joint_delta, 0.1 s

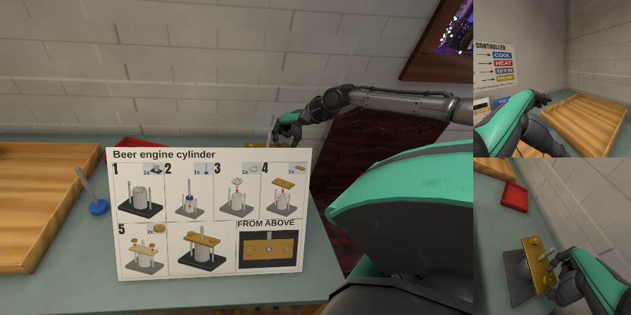R joints 75 106 -86 102 95 -37 -5, 405 -544 142, -1 0 -100, 100 0 -1, 15, tips 7 26 124, 23 68 125, 7 43 72, -10 40 64, -22 40 58. L joints -9 10 12 137 20 -50 36, 485 249 204, 61 -41 -67, -78 -48 -41, 96, tips 15 12 123, 21 -106 124, 4 -106 125, -13 -107 122, -28 -104 102. Torso joints 273. Base. Head -41 37. Camera 107 -57 555, 54 -53 -66, -65 -75 6

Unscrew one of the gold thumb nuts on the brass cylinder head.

R500500500500500500500499t508502499i493497499m500500499r500500499l500500500 B500500500
